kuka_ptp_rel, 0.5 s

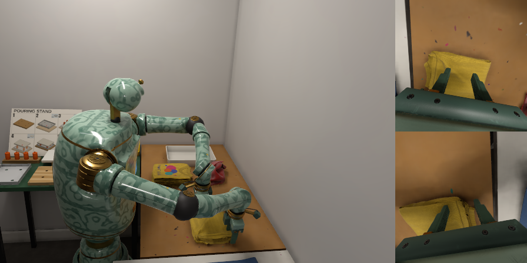R joints 86 14 -97 61 -109 81 11, 574 -55 30, -4 20 -98, 20 -96 -21, 58. L joints 104 7 -109 94 122 -91 122, 432 1 98, -3 9 -100, -16 98 9, 49. Torso joints 300. Base. Camera 399 -1152 878, 0 94 -34, 100 2 7

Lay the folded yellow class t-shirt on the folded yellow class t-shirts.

R: PTP_REL {A1 -1.23, A2 -1.37, A3 -0.69, A4 -2.61, A5 -0.40, A6 -0.72, A7 -0.71}
L: PTP_REL {A1 -0.07, A2 -0.04, A3 0.02, A4 -0.23, A5 0.05, A6 -0.05, A7 -0.17}
